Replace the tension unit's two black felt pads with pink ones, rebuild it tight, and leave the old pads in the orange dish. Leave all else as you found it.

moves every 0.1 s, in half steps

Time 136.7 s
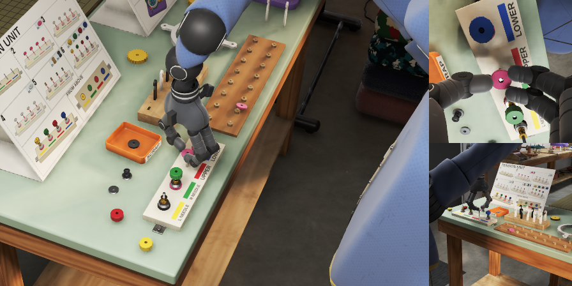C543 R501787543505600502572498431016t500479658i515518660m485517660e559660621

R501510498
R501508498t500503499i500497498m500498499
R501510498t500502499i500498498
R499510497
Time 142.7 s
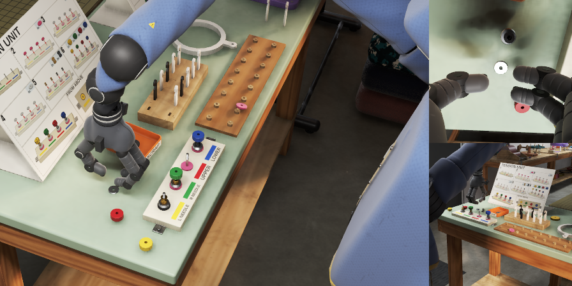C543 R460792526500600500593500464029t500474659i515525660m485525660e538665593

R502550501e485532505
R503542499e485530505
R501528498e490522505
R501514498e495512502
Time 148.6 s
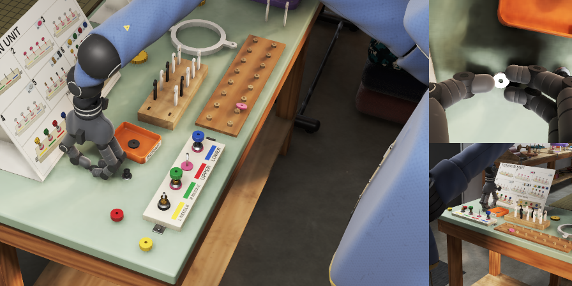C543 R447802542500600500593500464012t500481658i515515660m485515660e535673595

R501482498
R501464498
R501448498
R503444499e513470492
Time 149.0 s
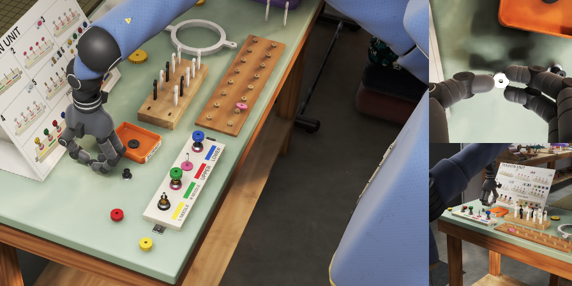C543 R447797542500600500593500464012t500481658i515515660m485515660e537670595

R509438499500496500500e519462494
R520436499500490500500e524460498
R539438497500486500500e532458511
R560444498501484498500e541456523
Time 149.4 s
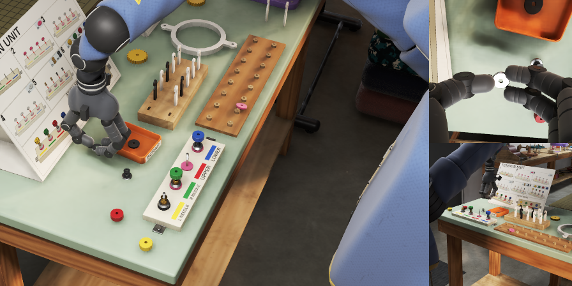C543 R452783542500600500595500470012t500481658i515515660m485515660e543660596

R578452500500484500500e549456536
R594462499498482499500e552460544
R601472498499482497500
R603480498499482497500
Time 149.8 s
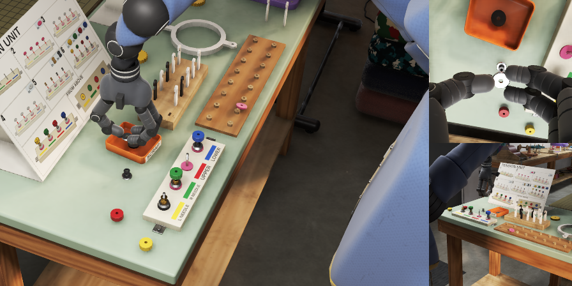C543 R470775542499600500598501482012t500481658i515515660m485515660e555650605

R605488497501482498500
R604492499501482498500
R599496497499482497500e547482536
R590498498499484496500
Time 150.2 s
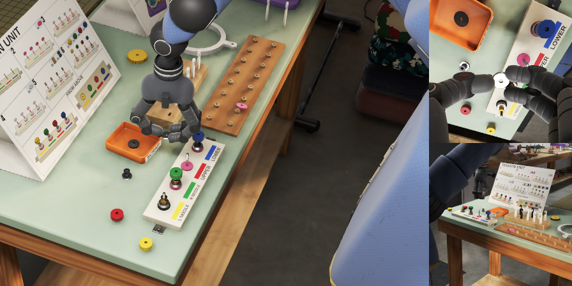C543 R492773543499600500600501495012t500481658i515515660m485515660e566645614

R571498498501488496500
R550498497501492498500
R527500497499494497500
hold
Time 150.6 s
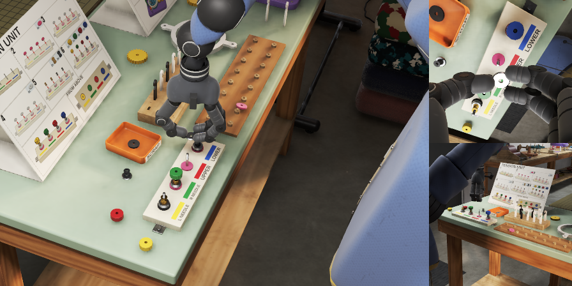C543 R503773543499600500600501502012t500481658i515515660m485515660e572643618

hold
hold
R501498496
hold
R499502497
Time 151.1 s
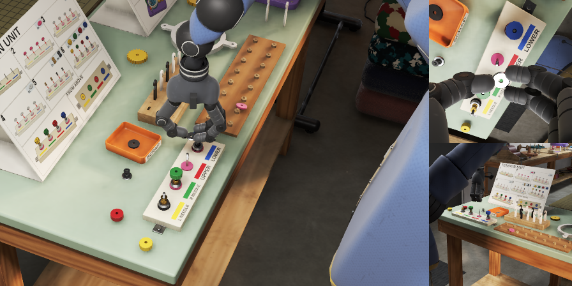C543 R503773543500600500600500503012t500481658i515515660m485515660e572643618

R494524498
R492548499
R492558499
R496548499e476528502
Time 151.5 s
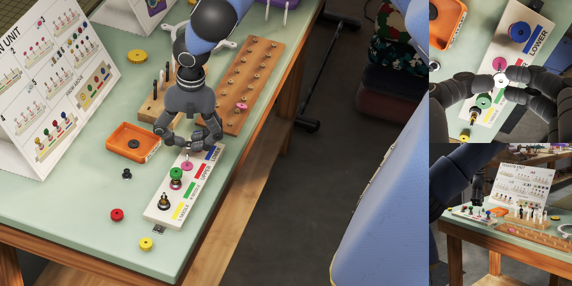C543 R502782543501600500600499503012t500481658i515515660m485515660e567649618

R501528498
hold
hold
hold
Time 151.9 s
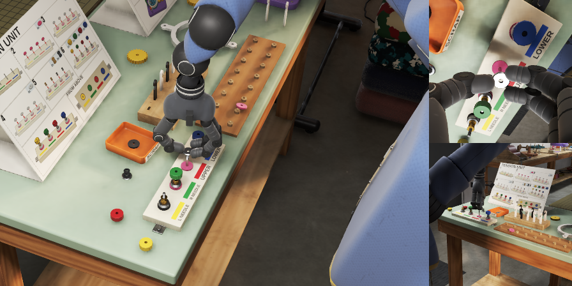C543 R502785543500600500600500502012t500481658i515515660m485515660e565650618

R499500497
R499504497
R499506497
R501508498
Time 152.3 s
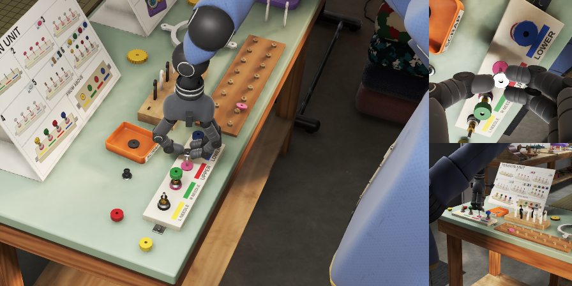C543 R501787543500600500600500502012t500481658i515515660m485515660e565651618

R501510496
R501510496
R501510498
R501508498
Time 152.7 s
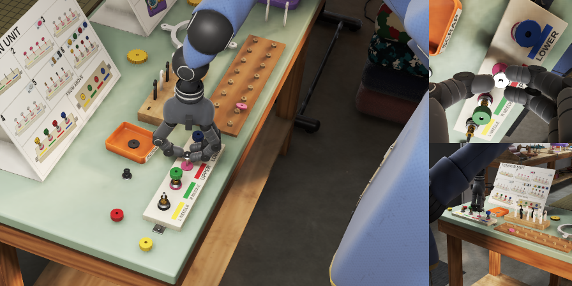C543 R501789543500600500600500502012t500481658i515515660m485515660e563652619

R501508498
R501510498
R501510498
R499510496
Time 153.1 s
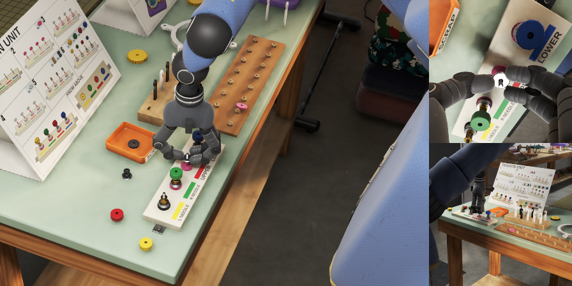C543 R501791543500600500600500502012t500481658i515515660m485515660e562654619

R499508496
R501508498
R501510498
R501510498
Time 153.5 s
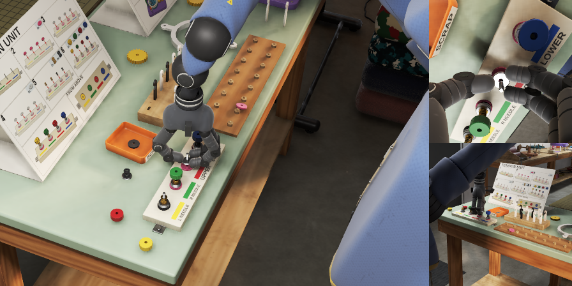C543 R501793543500600500600500502012t500481658i515515660m485515660e561656619

R501510496
R501508496
R501508498
R499504497
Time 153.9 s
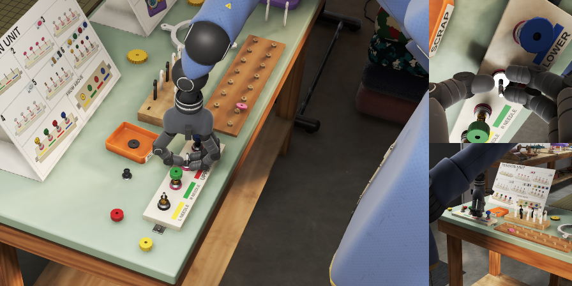C543 R501796543500600500600500502012t500481658i515515660m485515660e560657619

hold
hold
Rt500505499m500495497
Rt500504499i500497499m500496498
Rt500501500i500499500m500499500
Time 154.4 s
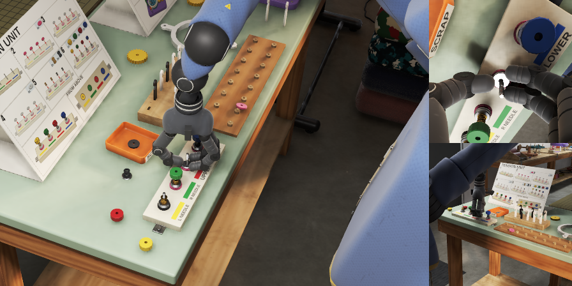C543 R501796543500600500600500502012t500481659i515515660m485515660e560657619

Rt500499500i500501500m500501500
Rt500497500i500502500m500502500
Rt500496500i500504500m500504500
Rt500495500i500506500m500506500
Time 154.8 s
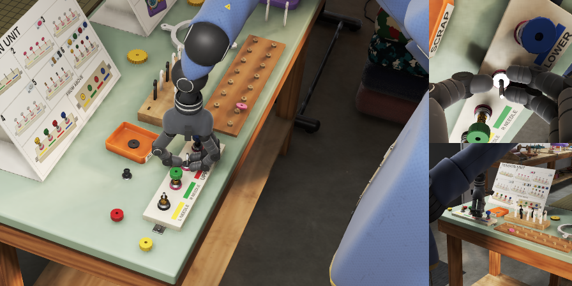C543 R501796543500600500600500502016t500479659i515517660m485517660e560657619

Rt500495500i500508500m500509500
Rm500509500
Rm500504500
hold
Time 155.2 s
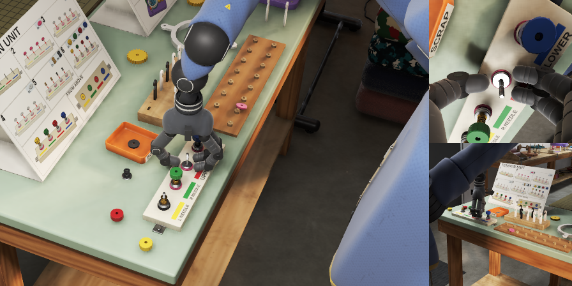C543 R501796543500600500600500502029t500474659i515525660m485526660e560657619

Rm500499500
Rm500499500
Rm500499500
hold
R501494498
R501476498e511484498
R501454498e520470497
